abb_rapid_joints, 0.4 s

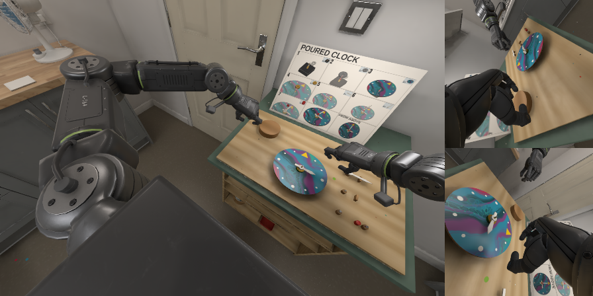R joints 120 43 -138 114 88 -9 -7, 516 -96 99, 32 7 -94, 28 95 17, 16, tips 14 19 90, 14 59 91, 5 36 62, -8 34 55, -18 33 50. L joints 97 69 -101 115 104 -42 -47, 492 204 121, 33 0 -95, -17 98 -6, 18, tips 14 -18 90, 14 -61 91, 5 -37 62, -8 -34 55, -18 -33 50. Torso joints 683. Base. Camera 113 45 504, 48 35 -80, 59 -81 0
T_ROB_R: MoveAbsJ [119.8,43.1,-137.6,114.0,88.0,-9.3,-7.2], vmax, fine, tool0;
T_ROB_R: g_MoveTo 16.1;
T_ROB_R: Set_thumb [14.4,19.0,90.3];
T_ROB_R: Set_index [14.0,59.3,91.0];
T_ROB_R: Set_middle [5.5,36.3,62.3];
T_ROB_R: Set_ring [-8.0,33.6,55.3];
T_ROB_R: Set_little [-18.2,32.7,50.2];
T_ROB_L: MoveAbsJ [97.2,69.4,-101.3,115.2,103.9,-42.4,-47.3], vmax, fine, tool0;
T_ROB_L: g_MoveTo 18.1;
T_ROB_L: Set_thumb [14.2,-17.9,90.3];
T_ROB_L: Set_index [13.9,-60.6,91.1];
T_ROB_L: Set_middle [5.1,-36.7,62.1];
T_ROB_L: Set_ring [-8.3,-33.9,55.4];
T_ROB_L: Set_little [-17.9,-32.8,50.3];
Set_torso [682.5];
Set_base [0.0,0.0,0.0];

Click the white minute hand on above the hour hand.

T_ROB_R: MoveAbsJ [106.8,52.4,-121.4,116.5,56.1,-22.2,26.1], vmax, fine, tool0;
T_ROB_R: g_MoveTo 16.3;
T_ROB_R: Set_thumb [14.4,18.9,90.3];
T_ROB_R: Set_index [13.9,59.3,91.0];
T_ROB_R: Set_middle [5.5,36.4,61.5];
T_ROB_R: Set_ring [-8.0,33.6,55.4];
T_ROB_R: Set_little [-18.1,32.7,50.3];
T_ROB_L: MoveAbsJ [97.2,69.4,-101.4,115.2,103.8,-42.3,-47.3], vmax, fine, tool0;
T_ROB_L: g_MoveTo 18.0;
T_ROB_L: Set_thumb [14.2,-17.7,90.4];
T_ROB_L: Set_index [13.9,-60.7,91.2];
T_ROB_L: Set_middle [5.6,-36.7,62.1];
T_ROB_L: Set_ring [-8.4,-33.3,55.4];
T_ROB_L: Set_little [-17.2,-32.7,49.8];
Set_base [0.0,0.1,0.0];
